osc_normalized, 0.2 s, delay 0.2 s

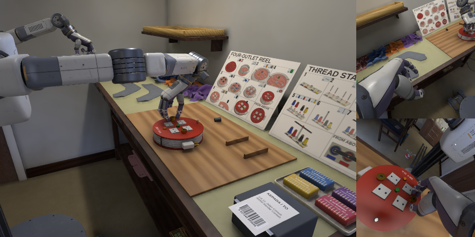R 593 -234 872, 0 0 -100, -99 13 0, 26, tips 15 26 125, 24 67 125, 6 67 125, -10 40 66, -22 39 59. L 422 361 1030, -10 -36 -93, -97 23 2, 27, tips 15 -14 124, 21 -77 125, 6 -34 76, -9 -32 67, -20 -34 61. Base. Camera 162 -966 1225, 49 78 -39, 85 -53 0

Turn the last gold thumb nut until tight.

[0.000, 0.000, 0.000, 0.000, 0.000, 0.000, 0.57, 0.003, 0.038, 0.005, 0.000, -0.021, 0.006, 0.000, -0.032, 0.000, 0.000, 0.000, 0.000, 0.000, 0.000, 0.000, 0.000, 0.000, 0.000, 0.000, 0.000, 0.000, 0.44, 0.000, 0.000, 0.000, 0.000, 0.000, 0.000, 0.000, 0.000, 0.000, 0.000, 0.000, 0.000, 0.000, 0.000, 0.000, 0.000, 0.000, 0.000]
